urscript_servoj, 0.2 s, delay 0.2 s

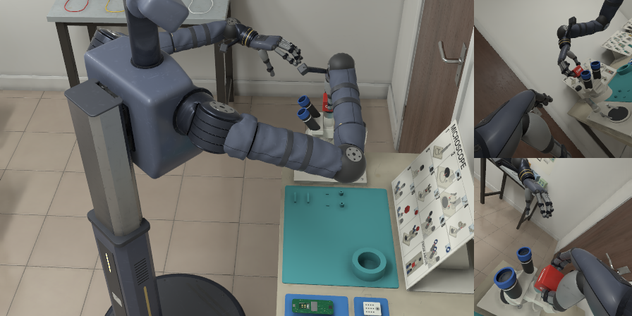R joints 62 45 -57 102 69 -68 6, 568 -149 1057, 1 1 -100, 73 68 2, 37, tips 17 20 124, 23 73 125, 5 72 125, -10 43 56, -22 41 51. L joints 49 36 -49 71 129 -52 -81, 627 109 1020, 22 -61 -76, -19 74 -65, 96, tips 15 12 123, 21 -106 124, 4 -106 125, -13 -107 122, -28 -104 102. Torso joints 775. Base. Camera -677 -1185 2255, 48 57 -66, 75 -66 -3
servoj([1.0821, 0.7907, -0.9904, 1.7857, 1.2104, -1.1870, 0.1055]) # right
rq_move(156) # right
set_thumb([0.017, 0.020, 0.124]) # right
set_index([0.023, 0.073, 0.125]) # right
set_middle([0.005, 0.072, 0.125]) # right
set_ring([-0.010, 0.043, 0.056]) # right
set_little([-0.022, 0.041, 0.051]) # right
servoj([0.8575, 0.6366, -0.8527, 1.2323, 2.2440, -0.9069, -1.4152]) # left
rq_move(0) # left
set_thumb([0.015, 0.012, 0.123]) # left
set_index([0.021, -0.106, 0.124]) # left
set_middle([0.004, -0.106, 0.125]) # left
set_ring([-0.013, -0.107, 0.122]) # left
set_little([-0.028, -0.104, 0.102]) # left
set_torso([0.775])
set_base([0.000, 0.000, 0.0000])

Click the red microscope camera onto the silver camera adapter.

servoj([1.0571, 0.7847, -1.0034, 1.7664, 1.1976, -1.1633, 0.0912]) # right
rq_move(194) # right
set_thumb([0.020, 0.062, 0.107]) # right
set_index([0.021, 0.051, 0.119]) # right
set_middle([0.005, 0.052, 0.118]) # right
set_ring([-0.011, 0.043, 0.056]) # right
servoj([0.8640, 0.6280, -0.8541, 1.2146, 2.2439, -0.9140, -1.4180]) # left
set_torso([0.774])
set_base([0.000, 0.000, -0.0002])
